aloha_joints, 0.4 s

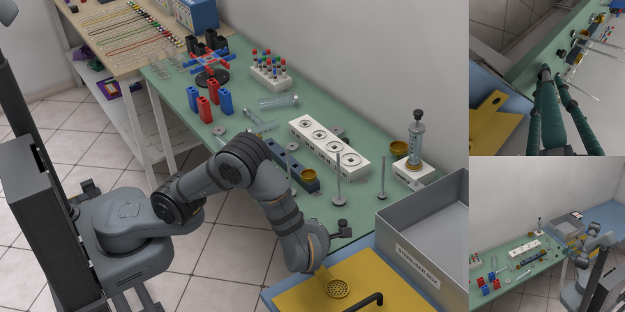R joints 30 33 41 117 33 74 32, 495 -192 30, 49 62 -61, -47 78 40, 35. Torso joints 645. Base. Camera -36 -1043 1069, 30 74 -60, 88 -46 -13
[0.515, 0.583, 0.720, 2.044, 0.575, 1.299, 0.560, 0.28, 0.645, 0.000, 0.000, 0.000]

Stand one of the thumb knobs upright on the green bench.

[0.499, 0.580, 0.611, 2.059, 0.521, 1.246, 0.714, 0.42, 0.645, 0.000, 0.000, 0.000]
